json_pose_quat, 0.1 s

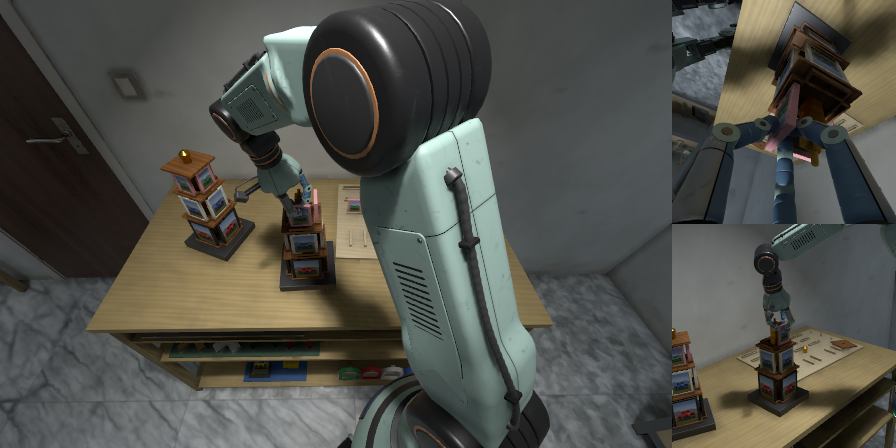R 478 -30 304, -11 -29 -95, 85 -52 7, 4, tips 0 -15 146, 7 4 144, -5 4 146. Base. Head -34 47. Camera 35 166 764, 56 -38 -74, -56 -83 0
{"arm": {"position": [0.478, -0.030, 0.304], "rotation": [0.104, 0.864, 0.477, -0.119], "gripper": 0.004, "thumb": [0.000, -0.015, 0.146], "index": [0.007, 0.004, 0.144], "middle": [-0.005, 0.004, 0.146]}, "base": [0.000, 0.000, 0.000], "head": [-0.593, 0.826]}

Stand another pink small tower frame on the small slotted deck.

{"arm": {"position": [0.478, -0.030, 0.300], "rotation": [0.105, 0.862, 0.480, -0.121], "gripper": 0.000, "thumb": [0.001, 0.002, 0.137], "index": [-0.005, -0.004, 0.135], "middle": [0.007, -0.009, 0.136]}}
